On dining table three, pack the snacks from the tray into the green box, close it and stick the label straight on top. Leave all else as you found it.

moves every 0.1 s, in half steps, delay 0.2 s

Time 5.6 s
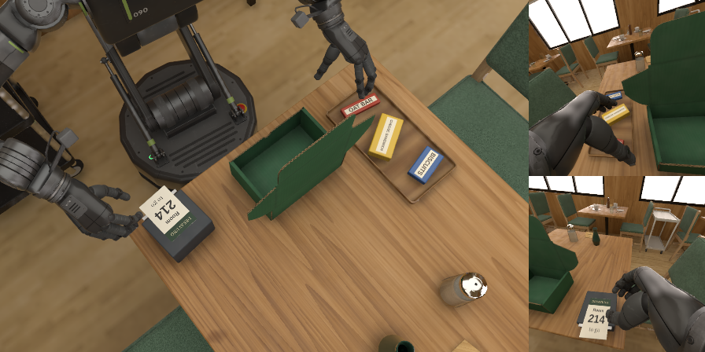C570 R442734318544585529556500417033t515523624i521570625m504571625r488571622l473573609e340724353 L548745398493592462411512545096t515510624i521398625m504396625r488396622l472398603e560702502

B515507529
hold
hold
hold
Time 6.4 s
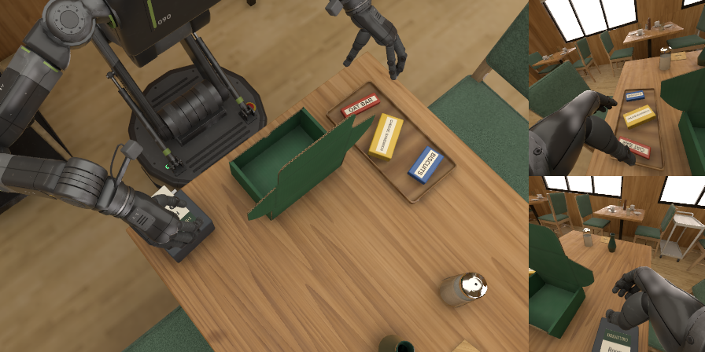C570 R461734316541585533563500422033t515523624i521570625m504571625r488571622l473573609e357724342 L560745406496592461408512536096t515510624i521398625m504396625r488396622l472398603e563702510

hold
L514520475514516491500
L531544445526530483500
L543564420525530485500
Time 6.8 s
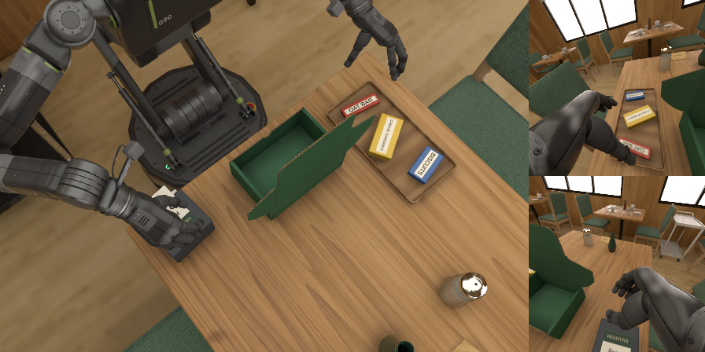C570 R462734316541585533563500422033t515523624i521570625m504571625r488571622l473573609e357724342 L560745406496592461408512537096t515510624i521398625m504396625r487396622l472398603e563702510

L544572416512516492500
L540578417494498503500e515518414
L536578425482482511500e512528424
L530576443478474512500
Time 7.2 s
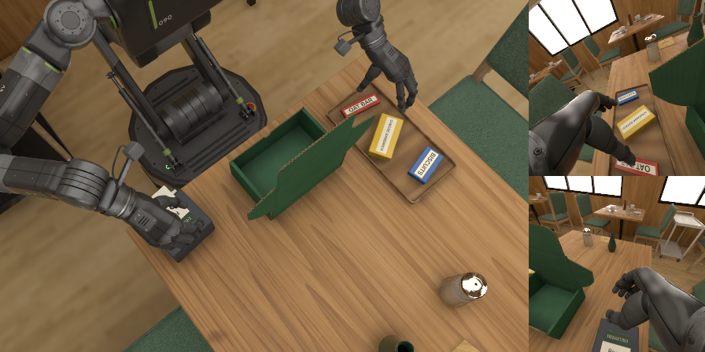C570 R462734316541585533563500422033t515523624i521570625m504571625r488571622l473573609e357724342 L569758391499597475416513553096t515510624i521398625m504396625r488396622l472398603e567702495

L524568465479476511500
L515542484486484506500
hold
hold
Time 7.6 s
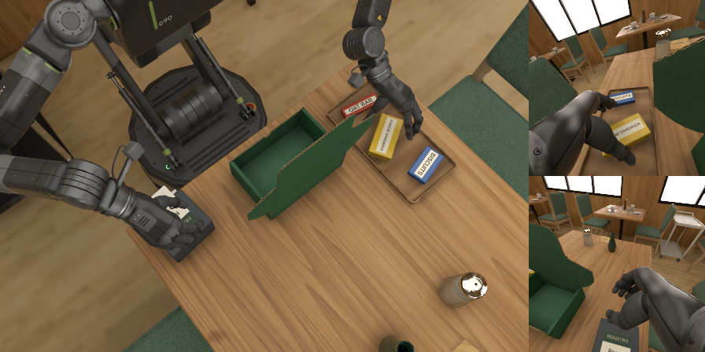C570 R462734316541585533563500422033t515523624i521570625m504571625r488571622l473573609e357724342 L574772380496593462408512538096t515510624i521398625m504396625r488396622l472398603e568708483

hold
hold
L499524501t500493501i500503500m500506500r500506500l500502501
L499546501t500488501i500509500m500511500r500511500l500506503
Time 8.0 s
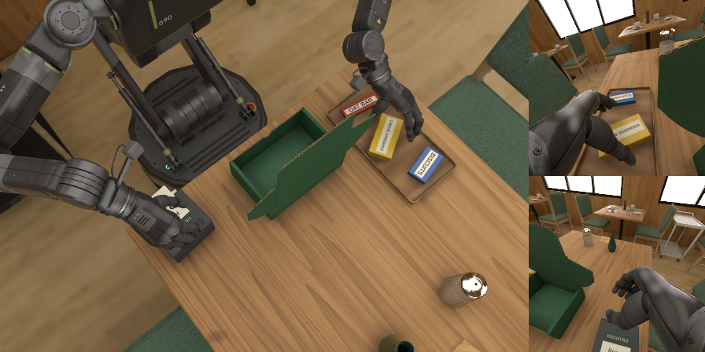C570 R461734316541585533563500422033t515523624i521570625m504571625r488571622l473573609e357724342 L574773380496592461408512537096t515510624i521398625m504396625r488396622l472398603e568710483

L497554503t500488501i500509500m500512500r500512500l500506503
L499538501t500492500m500512500r500512500e499514489
L499520501i500507499m500512500r500512500l501506503
Lt500498498i500509499m500512500r500512500l501510503
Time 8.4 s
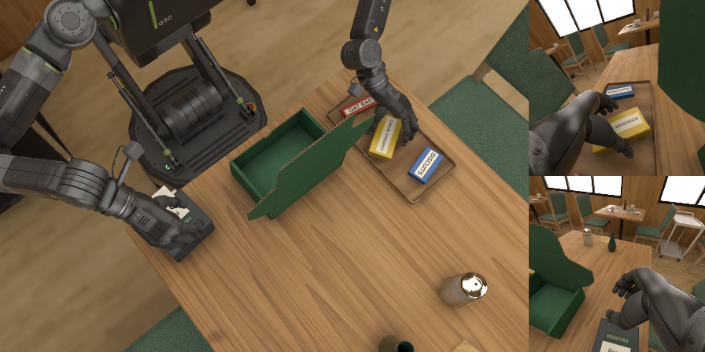C570 R462734316541585533563500422033t515523624i521570625m504571625r488571622l473573609e357724342 L574781380496592461408512537075t515498627i521408626m504408625r488408622l472403606e568714482

Lt500492499i500510500m500512500r500512500l500514503
Lt499489500i500511500m500501500r500505500l500515501
Lt499488500i500505500m500497500r500505500
Lt499501500i500505500r500501500l500503500
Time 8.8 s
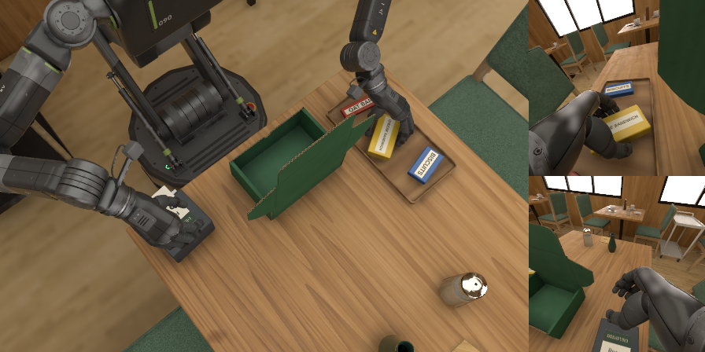C570 R461734316541585533563500422033t515523624i521570625m504571625r488571622l473573609e357724342 L574782380496592461408512537057t516492624i521419626m504422625r488423622l472418610e568714481

Lt500497500i500502500m500503500r500501500l500502500
Lt500491499i500505499m500506499r500502500
Lt500483499i500507499m500507499
L500496503t500483499i500508499m500505499r500503499
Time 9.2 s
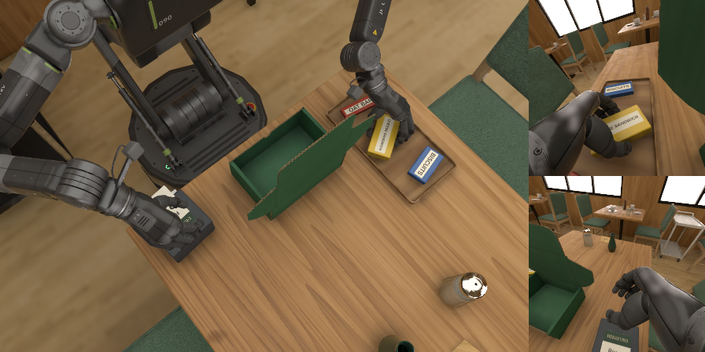C570 R462734316541585533563500422033t515523624i521570625m504571625r488571622l473573609e357724342 L574782380496592461408511537056t516492624i521421626m504421625r487423622l472423609e568714481

L493474507t500482498i500509499m500506499
L485450516500502500500i500510499
L459432536499508499500
L435434551500514500500t499483498e496472558
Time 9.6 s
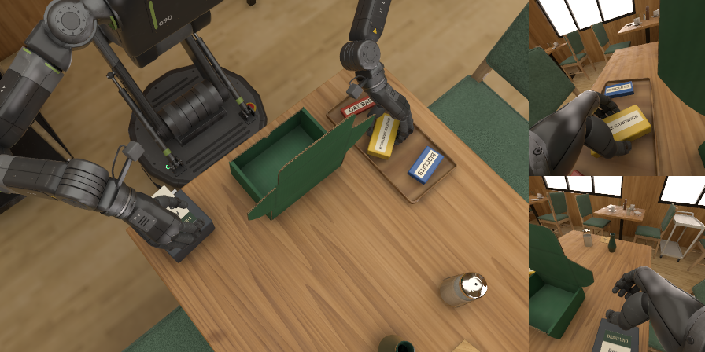C570 R462734316541585533563500422033t515523624i521570625m504571625r488571622l473573609e357724342 L573779381496592461408512537053t516491624i521422625m504423625r487423621l472424609e568713483

L413434551500518500500i500509499e494472551
L405434530500520500500
L400436501500522500500
L400442474500522500500
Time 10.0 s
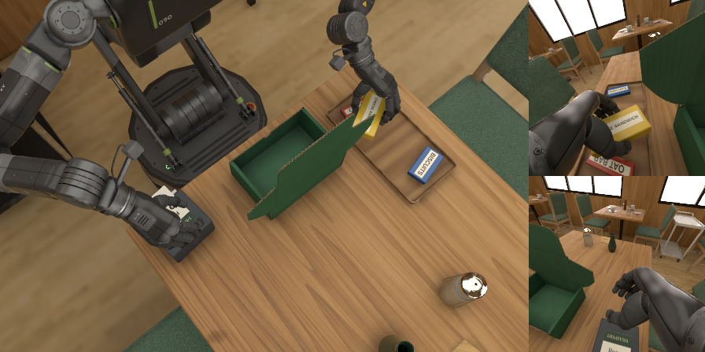C570 R461734316541585533563500422033t515523624i521570625m504571625r488571622l473573609e357723342 L561768389493592461411512545054t516491624i521422625m504423625r487424621l472424609e568709491

L398454451501522501500e505474423
L401466437501522501500e501474401
L403480426500522500500e496482388
L407496421500520500500e491494387
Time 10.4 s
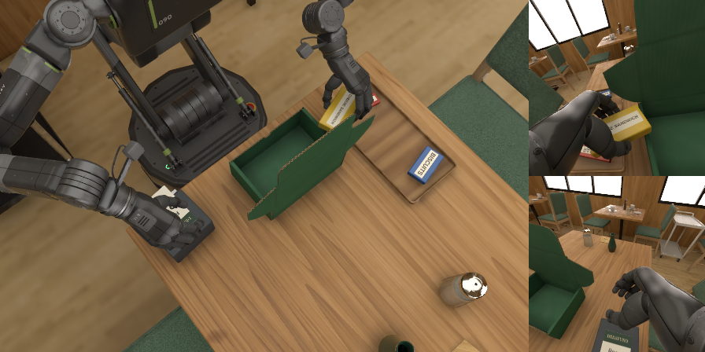C570 R462734316541585533563500422033t515523624i521570625m504571625r488571622l473573609e357723342 L541758384487592463419512557054t516491624i521422625m504423625r487424621l472424609e568705485

L412516421499520501500e482508386
L418534423499520501500e476520392
L430558434499520501500e476538411
L442578448500518500500e477550428
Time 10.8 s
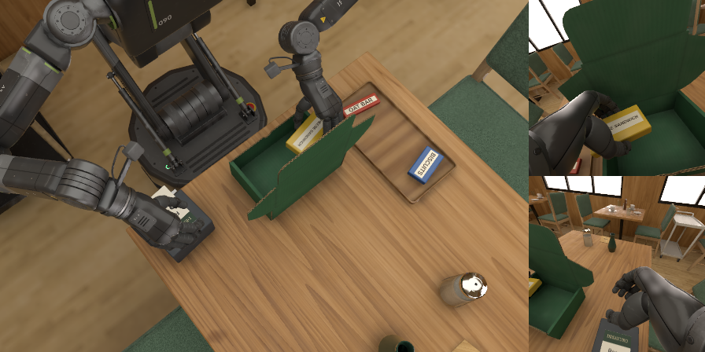C570 R461734316541585533563500422033t515523624i521570625m504571625r488571622l473573609e357723342 L523759368482592465427511568054t516491624i521422625m504423625r487424621l472424609e566703463

L463586469499516499500e482556457
L480580487497512500500e489552479
L493568499497508500500
L499552501
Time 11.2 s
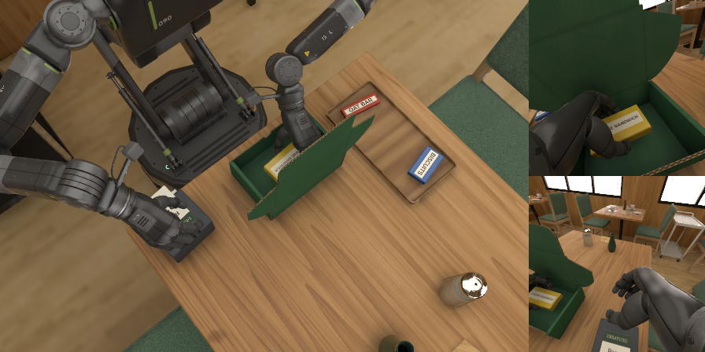C570 R461734316541585533563500422033t515523624i521570625m504571625r488571622l473573609e357723342 L512775359478592468437512576054t516491624i521422625m504423625r487424621l472424609e561713448

L501528501500500500500
L500510503
hold
hold
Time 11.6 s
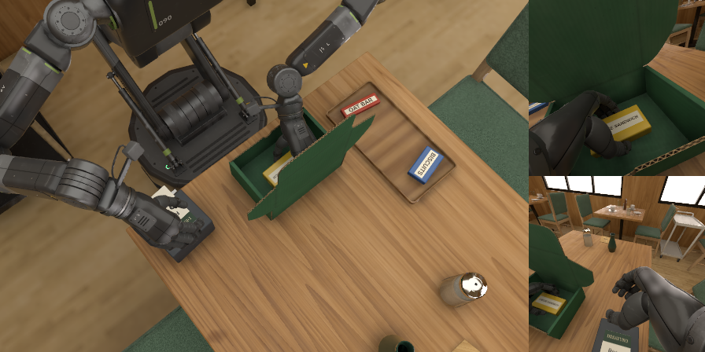C570 R462734316541585533563500422033t515523624i521570625m504571625r488571622l473573609e357724342 L512783358478592468438512577054t516491624i521422625m504423625r487424621l472424609e561718447

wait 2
Lt499487499i500507499m500503499r500501500
L501496501t500496500i500502500m500501500
L501494501t500501500i500499500m500499500r500499500l500499500
L501490501t500501500m500499500r500499500l500498500
L502468504t500501500i500498500m500498500r500498500l500497500
